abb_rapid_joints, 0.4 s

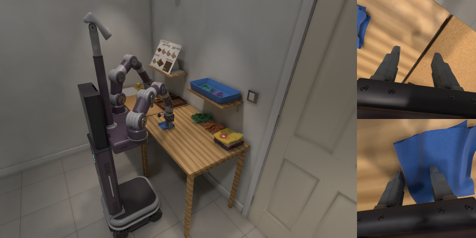R joints -35 50 27 66 3 34 32, 449 92 13, 1 4 -100, -1 100 4, 48. L joints 23 10 37 100 0 33 -3, 375 322 142, 0 -1 -100, -34 94 -1, 57. Torso joints 672. Base. Camera -294 -1190 951, 48 72 -50, 84 -54 2
T_ROB_R: MoveAbsJ [-35.0,50.5,27.4,66.2,3.2,34.2,31.7], vmax, fine, tool0;
T_ROB_R: g_MoveTo 47.6;
T_ROB_L: MoveAbsJ [23.0,9.7,37.2,100.3,0.5,33.2,-3.3], vmax, fine, tool0;
T_ROB_L: g_MoveTo 57.4;
Set_torso [672.4];
Set_base [0.0,0.0,0.0];

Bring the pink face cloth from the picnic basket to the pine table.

T_ROB_R: MoveAbsJ [-35.1,50.8,27.4,65.8,4.7,33.8,30.7], vmax, fine, tool0;
T_ROB_R: g_MoveTo 39.1;
T_ROB_L: MoveAbsJ [23.1,9.7,37.2,100.2,0.5,33.2,-3.4], vmax, fine, tool0;
Set_base [-0.2,0.1,0.0];
